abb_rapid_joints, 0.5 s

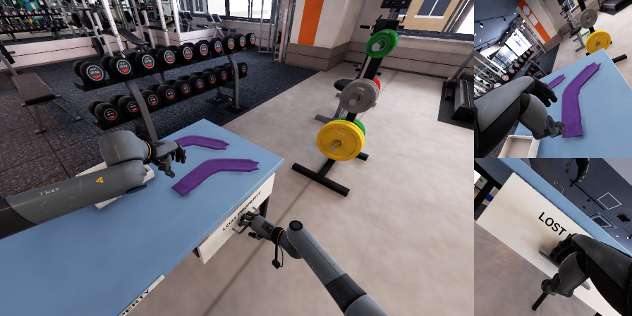R joints 14 18 -31 70 109 -31 -94, 540 8 647, 32 52 -79, 42 67 61, 43, tips 17 17 124, 26 77 125, 6 76 124, -15 77 121. L joints 19 83 -30 130 41 -52 54, 560 255 974, 17 -3 -98, -97 16 -17, 44, tips 17 -16 123, 26 -77 125, 6 -77 124, -15 -77 121. Torso joints 639. Base. Camera 133 7 1402, 75 8 -66, 10 -99 0
T_ROB_R: MoveAbsJ [14.1,17.5,-31.4,70.2,109.0,-30.7,-94.5], vmax, fine, tool0;
T_ROB_R: g_MoveTo 43.4;
T_ROB_R: Set_thumb [16.8,16.9,123.6];
T_ROB_R: Set_index [26.3,77.1,124.5];
T_ROB_R: Set_middle [5.6,76.4,124.5];
T_ROB_R: Set_ring [-15.3,77.4,121.3];
T_ROB_L: MoveAbsJ [19.4,82.5,-30.4,130.0,41.1,-51.8,54.5], vmax, fine, tool0;
T_ROB_L: g_MoveTo 44.1;
T_ROB_L: Set_thumb [16.8,-16.4,123.5];
T_ROB_L: Set_index [26.2,-76.6,124.7];
T_ROB_L: Set_middle [5.6,-77.3,124.5];
T_ROB_L: Set_ring [-15.3,-77.5,121.4];
Set_torso [638.8];
Set_base [0.0,0.0,0.0];

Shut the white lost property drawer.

T_ROB_R: MoveAbsJ [15.7,16.4,-31.8,68.6,108.5,-30.4,-94.0], vmax, fine, tool0;
T_ROB_R: g_MoveTo 48.1;
T_ROB_R: Set_thumb [17.0,16.4,123.5];
T_ROB_R: Set_index [26.1,77.2,124.5];
T_ROB_R: Set_middle [5.6,86.4,125.5];
T_ROB_R: Set_ring [-15.2,77.6,121.4];
T_ROB_L: MoveAbsJ [19.3,82.6,-30.4,129.8,41.2,-51.5,54.3], vmax, fine, tool0;
T_ROB_L: Set_thumb [16.8,-16.6,123.5];
T_ROB_L: Set_index [26.1,-76.3,124.7];
T_ROB_L: Set_middle [5.6,-76.9,124.4];
T_ROB_L: Set_ring [-15.7,-77.6,121.4];
